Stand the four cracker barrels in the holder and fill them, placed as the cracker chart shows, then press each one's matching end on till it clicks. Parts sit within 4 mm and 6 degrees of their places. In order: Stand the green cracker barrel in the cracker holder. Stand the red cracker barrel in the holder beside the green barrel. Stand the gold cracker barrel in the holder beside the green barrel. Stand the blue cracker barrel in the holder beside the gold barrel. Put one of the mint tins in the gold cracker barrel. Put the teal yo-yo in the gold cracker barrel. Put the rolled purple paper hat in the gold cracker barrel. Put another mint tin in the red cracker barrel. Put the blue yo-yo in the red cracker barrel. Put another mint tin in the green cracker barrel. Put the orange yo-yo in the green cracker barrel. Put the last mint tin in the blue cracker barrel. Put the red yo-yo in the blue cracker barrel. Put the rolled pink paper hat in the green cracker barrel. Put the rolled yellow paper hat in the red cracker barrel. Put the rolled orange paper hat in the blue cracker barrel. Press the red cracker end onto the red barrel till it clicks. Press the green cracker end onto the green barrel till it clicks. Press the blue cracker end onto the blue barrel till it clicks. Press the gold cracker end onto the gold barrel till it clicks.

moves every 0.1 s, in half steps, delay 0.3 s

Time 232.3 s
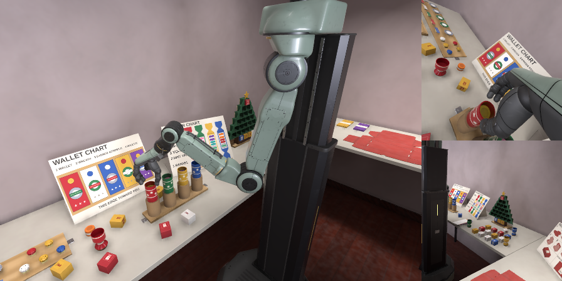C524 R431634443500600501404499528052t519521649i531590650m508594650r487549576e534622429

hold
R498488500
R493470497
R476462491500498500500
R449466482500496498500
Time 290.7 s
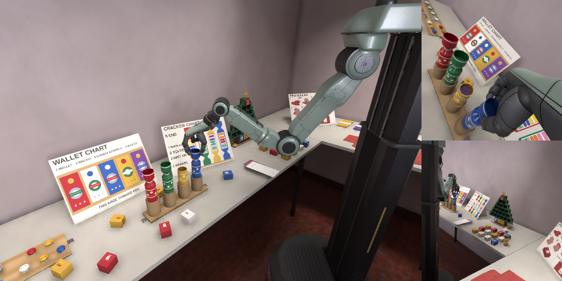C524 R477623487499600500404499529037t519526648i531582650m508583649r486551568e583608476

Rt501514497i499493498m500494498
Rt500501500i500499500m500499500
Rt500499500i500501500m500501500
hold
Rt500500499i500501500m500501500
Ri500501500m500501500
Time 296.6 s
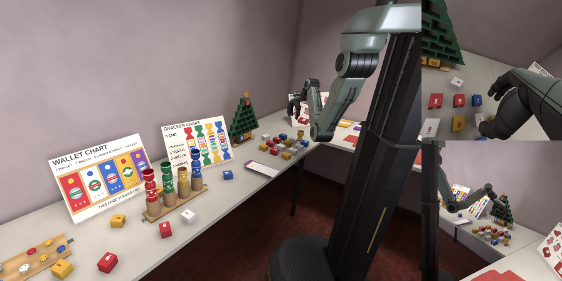C524 R645624619499600499487501599060t519516648i531595650m508596650r487548580e644612519

R564562555504514497500
R552568545504512499500
R537570533504508499500
R522566520502506498500
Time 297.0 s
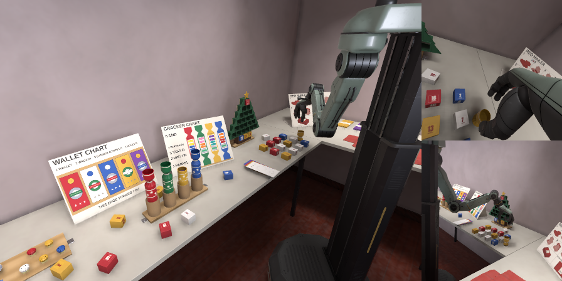C524 R661635632500600499498501600060t519516648i531595650m508596650r487548580e649609524

R510554508
R503536504
R500518500
R498504500502500500500
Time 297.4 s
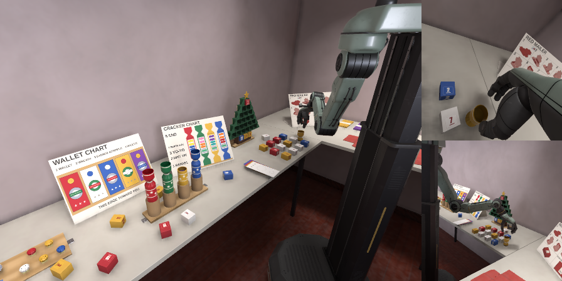C524 R668649637500600499503501600060t519516648i531595650m508596650r487548580e651608525

R498500500
hold
R498508500
R498522502
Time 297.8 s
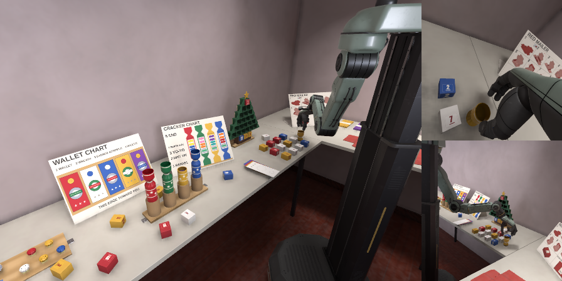C524 R668651637500600500503500600060t519516648i531595650m508596650r487548580e651608524

R498534502
R498538500
R500536500
R500528500502500500500
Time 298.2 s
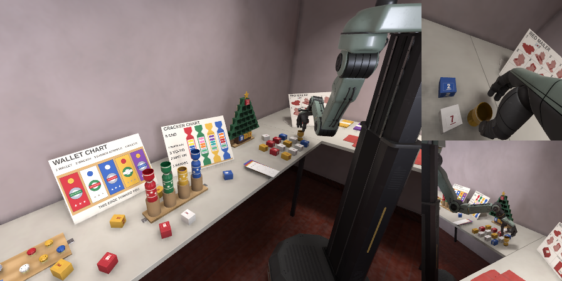C524 R667656638500600500503500600060t519516648i531595650m508596650r487548580e651608524

R500516500
R500508498
hold
hold
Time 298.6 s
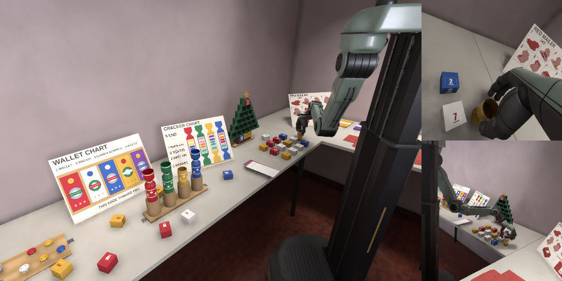C524 R667662638500600500503500600060t519516648i531595650m508596650r487548580e651609524

hold
Rt500504500i500497500m500497500
Rt500505500i500495500m500495500
Rt500505500i500495500
Rt500504500i500495500m500495500
Rt500503500i500495500m500495500
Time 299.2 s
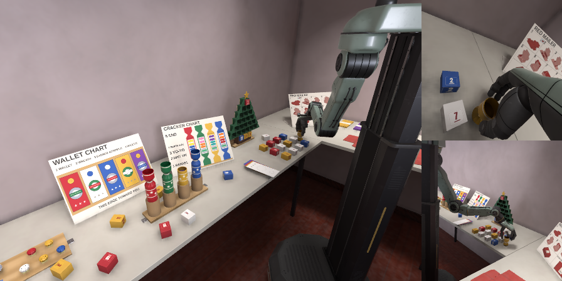C524 R667662638500600500503500600054t519519648i531593650m508593650r487548580e650609523

Rt500503500i500495500m500495500
Rt500503500i500495500m501496500
Rt500504500i500495500m501496500
Rt500499500i500498500m501500500
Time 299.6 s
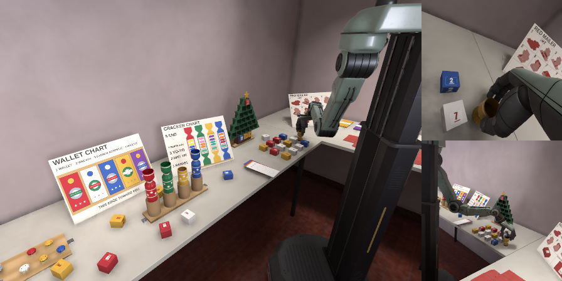C524 R667662638500600500503500600044t519523648i531586650m508587650r487548580e650609523

Rt501510499i499496499m500496499r500500499
Rt502521496i499492498m499492497r500500496
Rt503529493i498488497m499487496
R500486500t502526493i498487497r500500496
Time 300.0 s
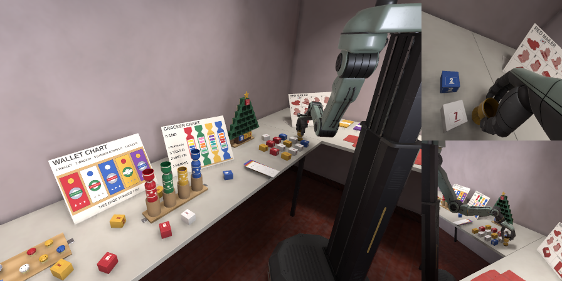C524 R667662638500600500503500600041t519524649i531583650m509585650r487548579e650609523

R498460500t502527493i498484496m499485496r500500497
R495434497r500500497
R488416492r500501497
R475410485500498500500i499486496m500487495r500501497
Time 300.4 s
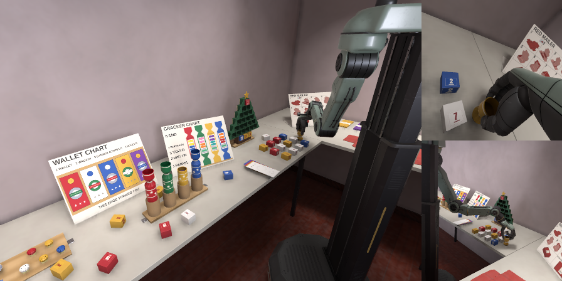C524 R667658638500600501503499600037t520527648i531583650m508584650r487549574e650609524

R456414474502496500500
R437428462r500501497
R423448452500496498500
R414464448500494498500
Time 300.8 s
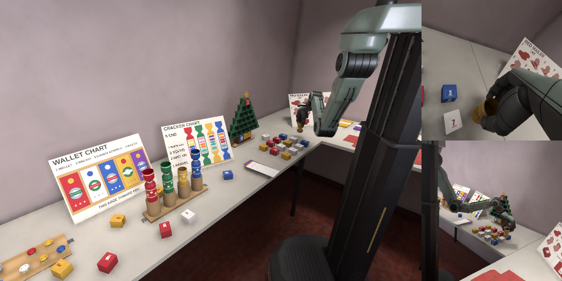C524 R662640634501600502502498600036t520527649i531582650m508583650r487549571e649610523

R410476447500494498500r500502499
R406478447500492498500
R406474449500490498500
R406470449502490500500
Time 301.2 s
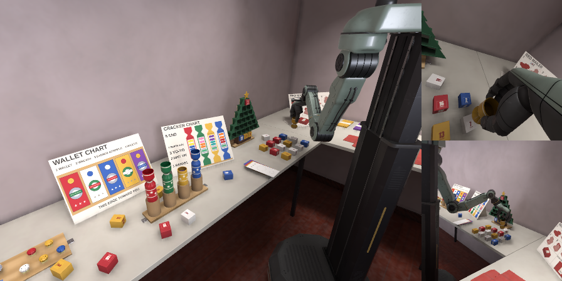C524 R644630624503600504499496600036t520527649i531582650m508583649r487551568e641614515

R409468451502490502500
R409466451502488502500
R409466451502486502500
R410468449503484504500
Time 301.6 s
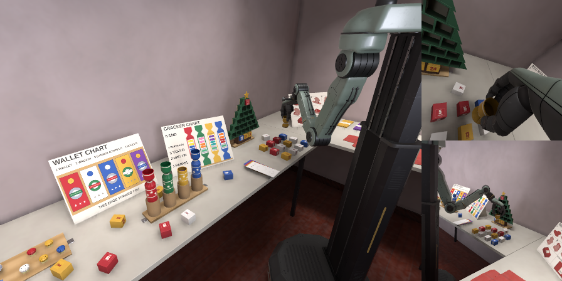C524 R623624613503600506492494599036t520527649i531582650m508583649r487552568e635617509

R412470446503484504500
R413472444501482504500
R413474440501482506500
R414474438502480508500
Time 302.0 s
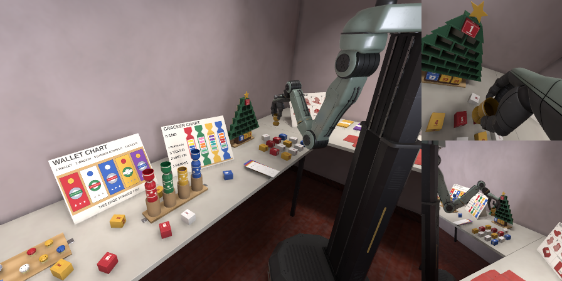C524 R604616602501599510481491598036t520527649i531582650m508583649r487552568e629618505

R416476435502480508500
R418478435502480508500
R419482432502478508500
R421482432502478510500
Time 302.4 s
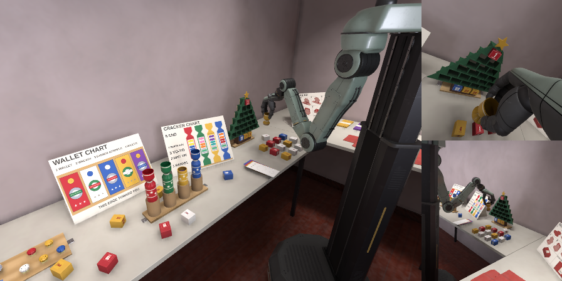C524 R584611589496599512468487594036t520527649i531582650m508583649r487552568e625619500

R421482432502478510500
R421482430502478508500
R420482428501478506500
R421482430499478506500
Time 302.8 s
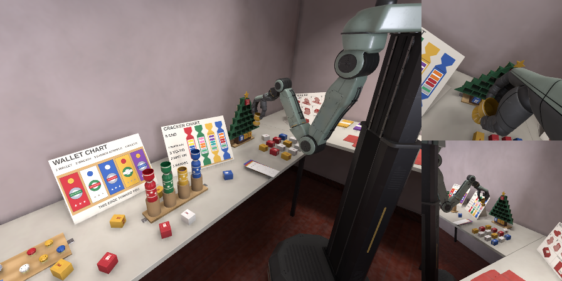C524 R566606575488598513454483587036t520527649i531582650m508583649r487552568e622620496

R421484432499480506500t501528492i498487497
R421484432501480506500
R419482431501480504500
R419482431498482502500
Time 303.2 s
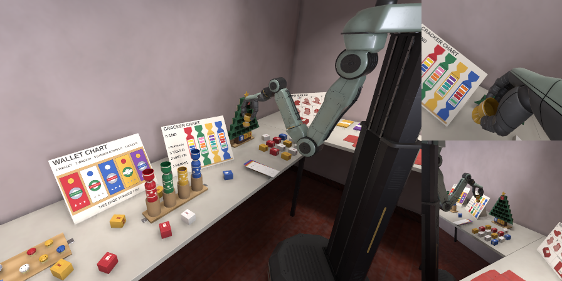C524 R548602560483598512442480579036t520527649i531582650m508583649r487552568e617620493

R421484430498482502500
R421488432498482500500
R421488430496482501500
R422488428496482499500
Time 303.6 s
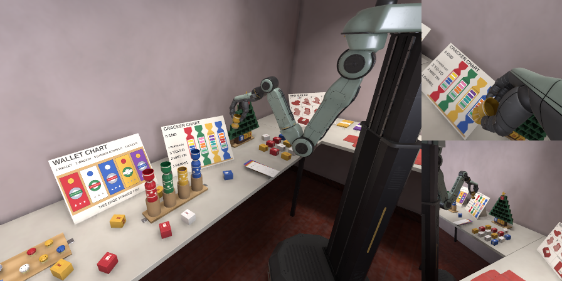C524 R530599544480597510432478570036t519527648i531582650m508583650r487552568e609618491

R424490427496482499500
R424492425496482499500
R424494425494482499500
R426496425494482499500
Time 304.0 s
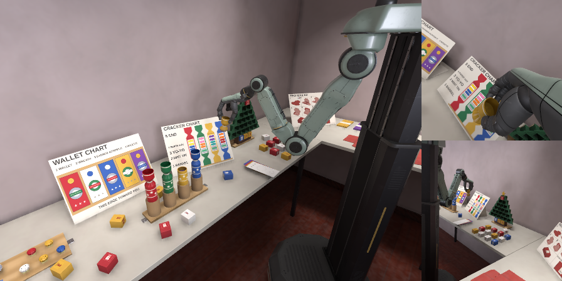C524 R513596529480598505423481561036t519527648i531582650m508583650r487552568e598615489

R426498425493482497500
R426496425493482497500
R424494425493480497500
R422494428493480497500
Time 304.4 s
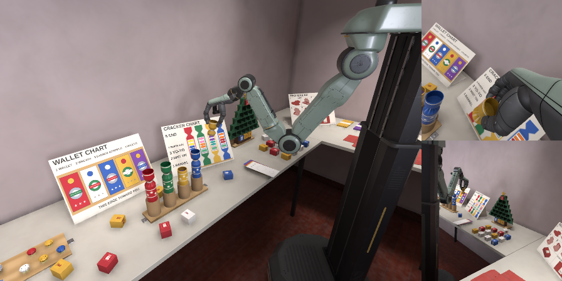C524 R496596512482598498415486550036t519527648i531582650m508583650r487552568e588610486

R423496430493480495500
R424502427493478495500
R430514424493478495500
R439536429493482495500
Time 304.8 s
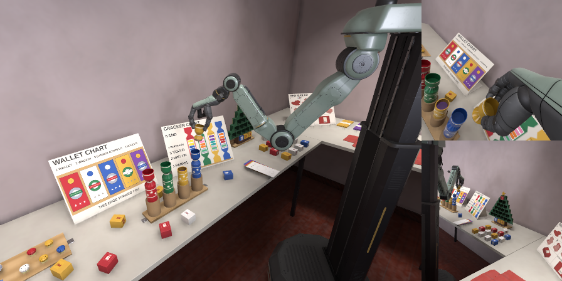C524 R479595495487599491408491537036t519527648i531582650m508583650r487552568e576602483

R451556436495484495500
R466568450497488496500
R482570469498494498500
R493564485498496498500
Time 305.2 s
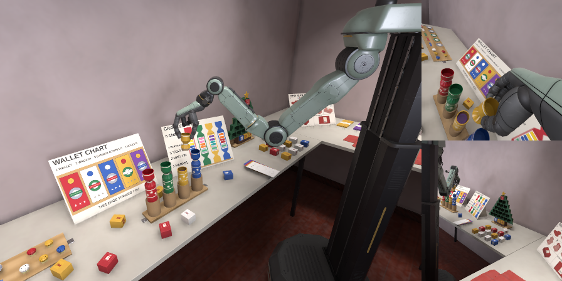C524 R465602479495599486403498524036t519527648i531582650m508583650r487552568e569597478

R497552496
R498534500500500502500
R500514502t503527492i498486496
hold
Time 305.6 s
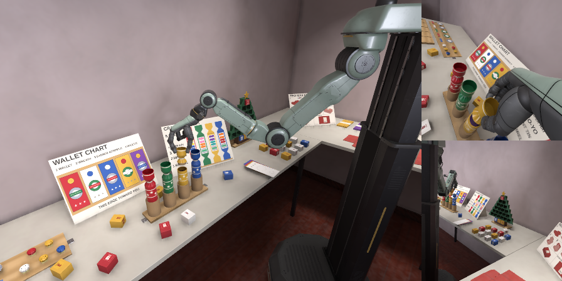C524 R463616474497599484402501520036t519527648i531582650m508584650r487552568e571599477

hold
R500500500
R500506500
R498516500
R498518502500502502500
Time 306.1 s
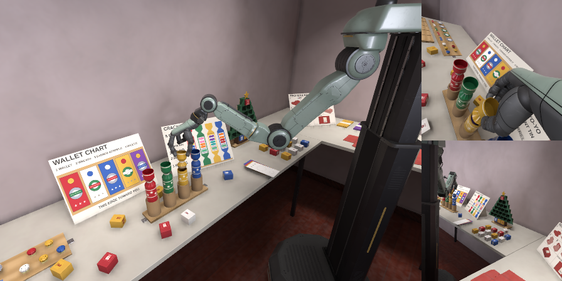C524 R463617475497599485402500520037t519527648i531582650m508584650r487552568e572600476

R500512502
R502506500502500500500
R500502500506500499500
R499502496510500498500
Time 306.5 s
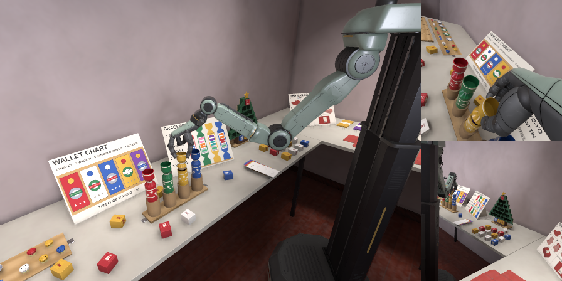C524 R462620475496599485402499521037t519527648i531582650m508584650r487552568e573601476

R498502490516500497500
R497502486518500496500
R497504486516500497500
R498506490510500498500
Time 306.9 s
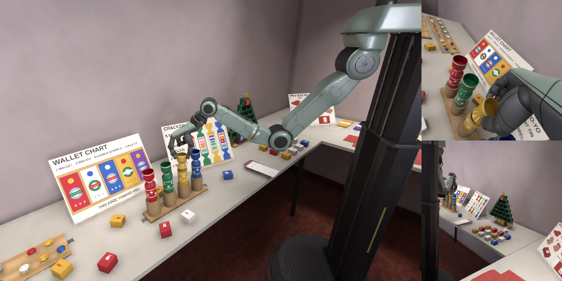C524 R462621475497599490402499521037t519527648i531582650m508584650r487552568e572601474

R499510496
R500514500
R502518500
R502522500
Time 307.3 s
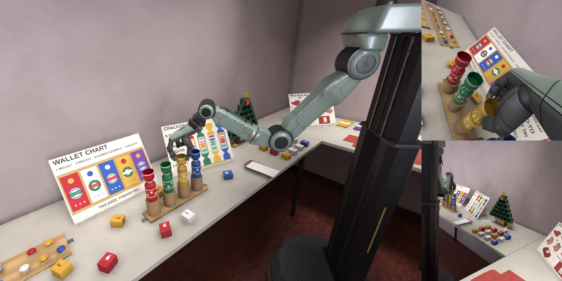C524 R462622473499600500402499521037t519527648i531582650m508584650r487552568e572600471

R502528500
R500530500
R500530500502500498500
R500522502
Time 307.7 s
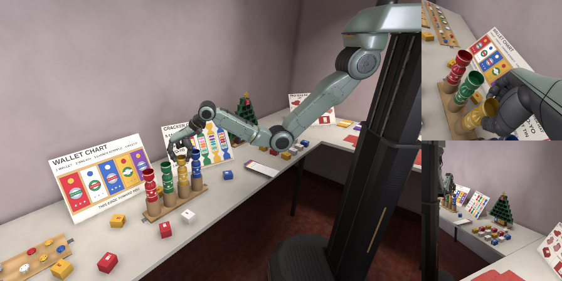C524 R462624473498600500402498521037t519526648i531582650m508583649r487552568e572600471

R502508502
R500498500
R500490500
R502486502
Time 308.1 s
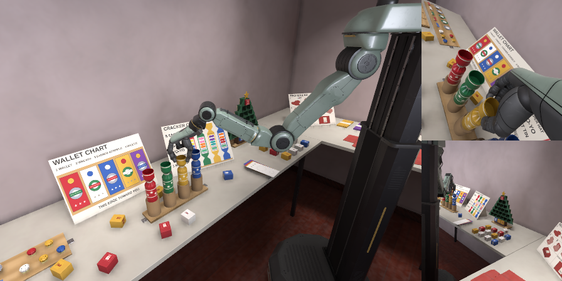C524 R462624473498600500402498521037t519526648i531582650m508583649r487552568e572600471

R502488502
hold
hold
hold
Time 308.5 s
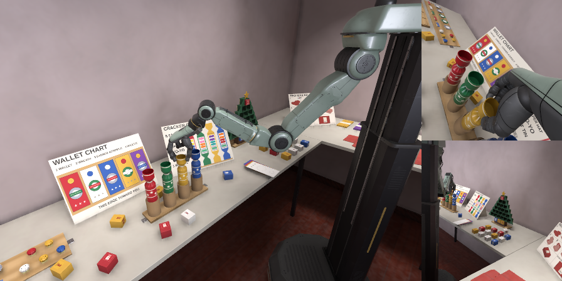C524 R462622473499600500402499521037t519526648i531582650m508583649r487552568e572600471

R500508500
R500514500
R500510500
hold
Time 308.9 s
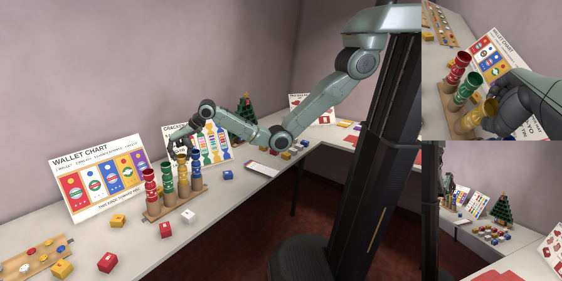C524 R462622473499600500402499521037t519526648i531582650m508583649r487552568e572600471

hold
Rt501515497i499493498m500493498
Rt500499500i500499500m500499500
Ri500501500m500501500
hold
Rt500501500i500501500m500501500
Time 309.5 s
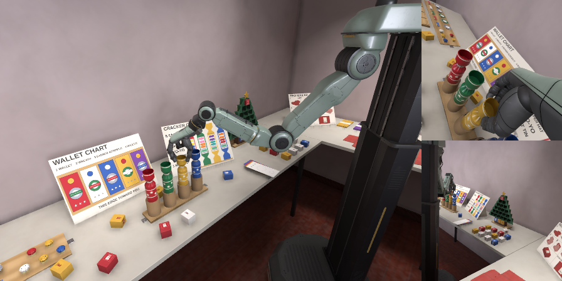C524 R462623473499600500402499521039t519525648i531582650m508583649r487552568e572600471

Rt500499500i500501500m500501500
Rt500496500i500505500m500505500r500500501
Rt500492500i499512500m500510500r500498505
Rt501490500i499513500m500511500r500499506
Rt501490500i500512500m500511500r500499506
Rt500492500i500508500m500509500r500499506
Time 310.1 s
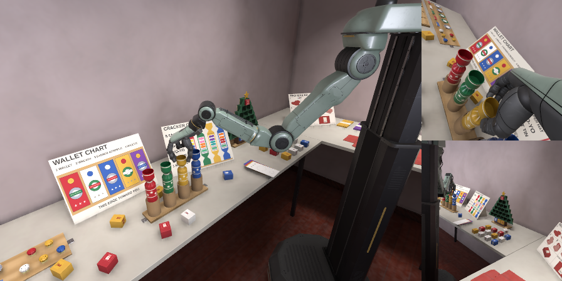C524 R462624473499600500402499521051t519520648i531590650m508590650r487551570e572600471

Rt500496500i500505500r500498505
Rr500498504
hold
hold
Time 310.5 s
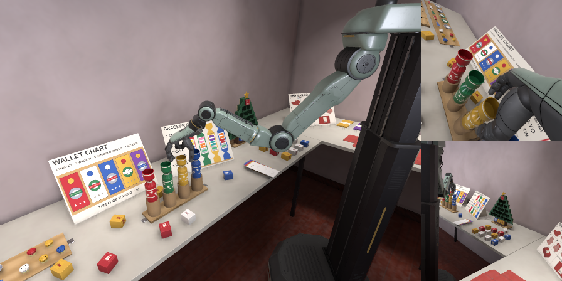C524 R462624473499600500402499521074t519509648i531602650m508603650r487549578e572600471

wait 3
R500488500
R500470500
R504450499
R512432500
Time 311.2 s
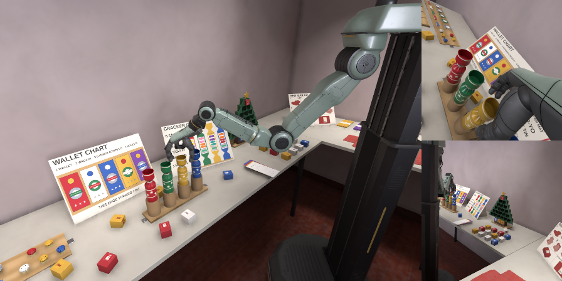C524 R462623473499600500402499521075t519509648i531603650m508603650r487548580e572600471

R531428500
R553442502500500498500
R566462501
R564480502
